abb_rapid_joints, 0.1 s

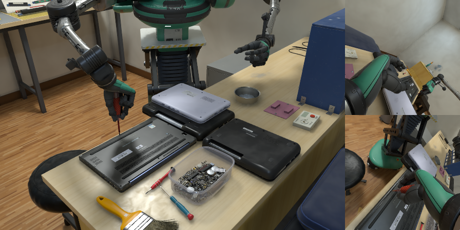R joints 86 41 -86 67 110 -93 -119, 529 -228 90, 16 -4 -99, -79 59 -15, 10, tips 16 33 124, 24 59 125, 6 57 125, -10 43 56, -22 42 51. L joints -66 59 31 138 41 22 95, 363 211 207, 37 -93 -2, -93 -36 -3, 42, tips 15 -18 124, 23 -75 126, 6 -75 125, -10 -40 66, -21 -39 60. Torso joints 228. Base. Camera 1373 -137 584, -85 8 -51, 11 99 -2
T_ROB_R: MoveAbsJ [86.0,40.8,-86.4,67.4,109.5,-92.8,-118.9], vmax, fine, tool0;
T_ROB_R: g_MoveTo 9.6;
T_ROB_R: Set_thumb [16.0,33.2,124.3];
T_ROB_R: Set_index [23.7,59.0,125.3];
T_ROB_R: Set_middle [6.2,56.5,125.0];
T_ROB_R: Set_ring [-9.8,43.5,55.8];
T_ROB_R: Set_little [-21.6,42.3,50.5];
T_ROB_L: MoveAbsJ [-66.2,58.6,31.3,137.5,41.1,22.2,94.8], vmax, fine, tool0;
T_ROB_L: g_MoveTo 41.8;
T_ROB_L: Set_thumb [14.5,-18.1,124.5];
T_ROB_L: Set_index [23.2,-74.8,125.6];
T_ROB_L: Set_middle [5.9,-74.9,125.4];
T_ROB_L: Set_ring [-10.2,-40.4,66.1];
T_ROB_L: Set_little [-21.4,-38.8,59.6];
Set_torso [227.9];
Set_base [0.0,0.0,0.0];

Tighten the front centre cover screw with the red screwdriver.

T_ROB_R: MoveAbsJ [84.1,44.9,-84.4,71.6,110.3,-85.3,-103.7], vmax, fine, tool0;
T_ROB_R: g_MoveTo 0.6;
T_ROB_R: Set_thumb [18.0,49.7,118.9];
T_ROB_R: Set_index [22.1,49.2,122.2];
T_ROB_R: Set_middle [6.0,52.7,123.2];
T_ROB_R: Set_ring [-9.9,43.6,55.7];
T_ROB_R: Set_little [-21.2,42.4,50.5];
T_ROB_L: MoveAbsJ [-66.0,58.6,31.2,137.6,41.1,22.0,94.7], vmax, fine, tool0;
T_ROB_L: g_MoveTo 42.0;
T_ROB_L: Set_thumb [14.6,-18.2,124.5];
T_ROB_L: Set_index [23.2,-74.9,125.5];
T_ROB_L: Set_middle [5.9,-75.0,125.4];
T_ROB_L: Set_ring [-10.2,-40.5,65.6];
T_ROB_L: Set_little [-21.1,-38.8,59.6];
